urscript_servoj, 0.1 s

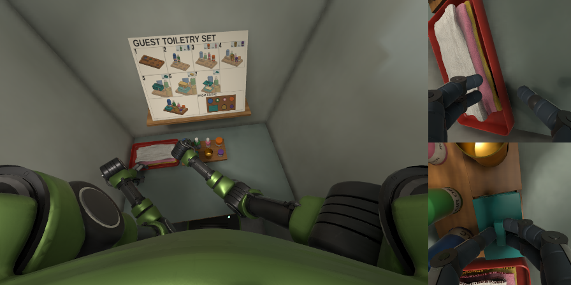R joints -50 18 74 -34 -66 -129, 485 151 878, 5 -6 -100, -100 -8 -4, 7, tips 0 -12 145, 12 12 146, -12 14 146. L joints 43 -11 113 -7 -106 -61, 361 417 893, 51 -15 -85, -82 23 -53, 43, tips 0 31 146, 12 -29 146, -12 -30 147. Torso joints 722. Base. Head 0 60. Camera 99 2 1711, 50 0 -87, 0 -100 0
servoj([-0.8656, 0.3217, 1.2956, -0.5978, -1.1515, -2.2581]) # right
rq_move(240) # right
set_thumb([0.000, -0.012, 0.145]) # right
set_index([0.012, 0.012, 0.146]) # right
set_middle([-0.012, 0.014, 0.146]) # right
servoj([0.7575, -0.1946, 1.9700, -0.1258, -1.8440, -1.0666]) # left
rq_move(167) # left
set_thumb([0.000, 0.031, 0.146]) # left
set_index([0.012, -0.029, 0.146]) # left
set_middle([-0.012, -0.030, 0.147]) # left
set_torso([0.722])
set_base([0.000, 0.000, 0.0000])
set_head([0.0015, 1.0509])

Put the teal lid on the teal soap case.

servoj([-0.8728, 0.3171, 1.2925, -0.6169, -1.1453, -2.2446]) # right
rq_move(255) # right
set_thumb([0.000, -0.002, 0.141]) # right
set_index([0.012, 0.005, 0.143]) # right
set_middle([-0.012, 0.004, 0.143]) # right
set_thumb([0.000, 0.032, 0.146]) # left
set_middle([-0.012, -0.030, 0.146]) # left
set_base([0.000, 0.000, -0.0005])
set_head([0.0040, 1.0507])
